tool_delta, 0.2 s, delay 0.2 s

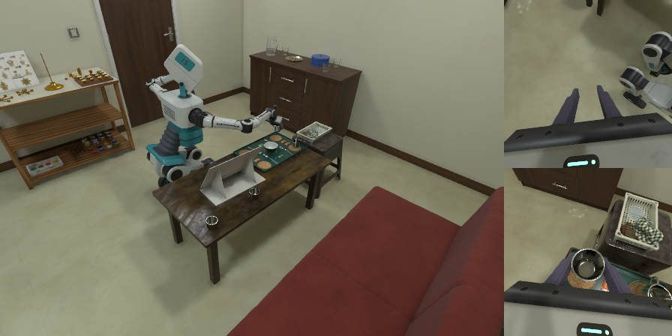R 243 1133 2134, 34 77 54, 85 0 -53, 66. L -485 1026 2386, 26 97 -2, -7 0 -100, 45. Base. Camera 1245, 1 59 81, 100 -2 0

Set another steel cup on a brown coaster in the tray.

R496494507500500499490 L500500500 B500500500
